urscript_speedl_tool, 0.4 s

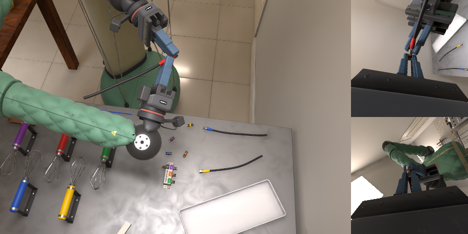R -21 602 497, 28 -40 87, -38 79 49, 11. L -8 597 523, 61 22 -76, -13 98 17, 10. Camera 1814, 0 87 49, 100 0 0

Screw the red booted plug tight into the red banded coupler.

speedl(in_tool([-0.005, 0.010, 0.003, 1.15, 0.02, 1.38]), a=5) # right
rq_move(238) # right
speedl(in_tool([0.001, 0.000, 0.000, 0.00, 0.00, 0.00]), a=5) # left
rq_move(254) # left
